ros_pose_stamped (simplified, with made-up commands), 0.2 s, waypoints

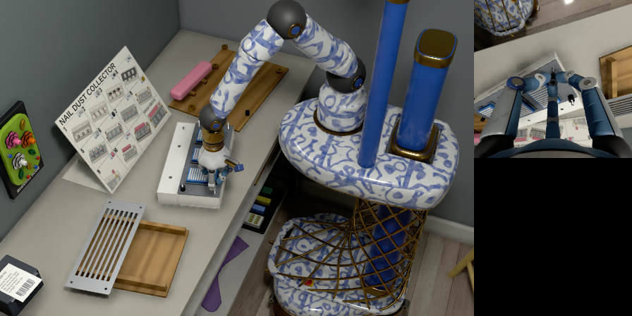R 340 311 106, 2 1 -100, 71 71 2, 10, tips 0 -13 146, 11 7 146, -12 6 146. Base. Camera -214 1438 1462, 28 -65 -71, -92 -38 -1
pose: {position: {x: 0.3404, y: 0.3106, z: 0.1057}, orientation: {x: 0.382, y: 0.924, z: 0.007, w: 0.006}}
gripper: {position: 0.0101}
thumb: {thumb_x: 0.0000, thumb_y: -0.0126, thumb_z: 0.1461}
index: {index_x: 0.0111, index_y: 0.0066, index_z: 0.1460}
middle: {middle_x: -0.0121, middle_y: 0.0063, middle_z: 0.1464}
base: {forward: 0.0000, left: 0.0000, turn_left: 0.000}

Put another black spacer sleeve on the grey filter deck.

pose: {position: {x: 0.3400, y: 0.3105, z: 0.1005}, orientation: {x: 0.382, y: 0.924, z: 0.007, w: 0.007}}
gripper: {position: 0.0000}
thumb: {thumb_x: 0.0000, thumb_y: -0.0053, thumb_z: 0.1428}
index: {index_x: 0.0004, index_y: 0.0023, index_z: 0.1402}
middle: {middle_x: 0.0001, middle_y: 0.0006, middle_z: 0.1397}
base: {forward: 0.0000, left: 0.0001, turn_left: 0.000}
